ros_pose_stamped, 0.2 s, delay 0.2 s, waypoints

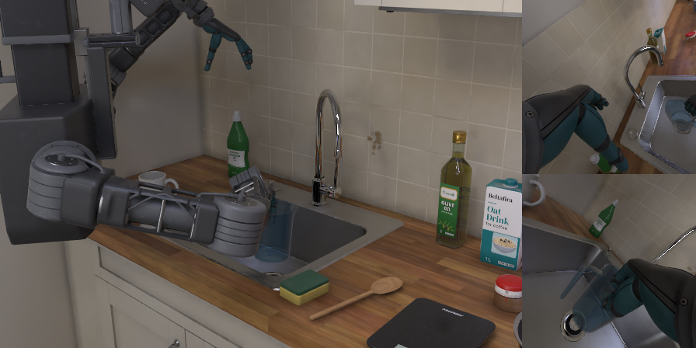R 465 183 939, 16 24 -96, 31 91 28, 0, tips 17 39 123, 22 54 125, 4 50 123, -12 50 122. L 413 448 1312, 0 0 -100, -100 0 0, 96, tips 15 12 123, 21 -106 124, 4 -106 125, -13 -107 122. Camera 259 -1373 1617, 12 94 -33, 99 -14 -2
right_pose: {position: {x: 0.4654, y: 0.1828, z: 0.9386}, orientation: {x: 0.168, y: 0.975, z: 0.131, w: 0.057}}
right_gripper: {position: 0.0000}
right_thumb: {thumb_x: 0.0170, thumb_y: 0.0392, thumb_z: 0.1234}
right_index: {index_x: 0.0218, index_y: 0.0537, index_z: 0.1248}
right_middle: {middle_x: 0.0040, middle_y: 0.0500, middle_z: 0.1233}
right_ring: {ring_x: -0.0123, ring_y: 0.0503, ring_z: 0.1218}
left_pose: {position: {x: 0.4132, y: 0.4478, z: 1.3117}, orientation: {x: -0.707, y: 0.707, z: 0.000, w: 0.000}}
left_gripper: {position: 0.0960}
left_thumb: {thumb_x: 0.0150, thumb_y: 0.0120, thumb_z: 0.1231}
left_index: {index_x: 0.0211, index_y: -0.1056, index_z: 0.1242}
left_middle: {middle_x: 0.0040, middle_y: -0.1062, middle_z: 0.1253}
left_ring: {ring_x: -0.0126, ring_y: -0.1069, ring_z: 0.1215}

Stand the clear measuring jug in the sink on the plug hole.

right_pose: {position: {x: 0.4649, y: 0.1816, z: 0.8712}, orientation: {x: 0.165, y: 0.976, z: 0.134, w: 0.057}}
right_thumb: {thumb_x: 0.0116, thumb_y: 0.0612, thumb_z: 0.1134}
right_index: {index_x: 0.0194, index_y: 0.0394, index_z: 0.1182}
right_middle: {middle_x: 0.0043, middle_y: 0.0471, middle_z: 0.1219}
right_ring: {ring_x: -0.0120, ring_y: 0.0450, ring_z: 0.1194}
